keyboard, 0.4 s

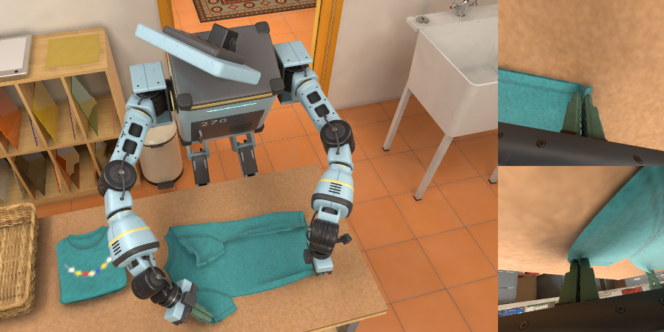R -121 1229 516, 71 69 -16, 20 2 98, 2. L 207 1233 665, 0 100 0, 15 -1 -99, 4. Base. Camera 2048, 0 75 67, 100 0 0

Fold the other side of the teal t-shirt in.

R> a1 r26 w4 k9 q12 j1 x1 L> r10 w2 k3 l1 x1
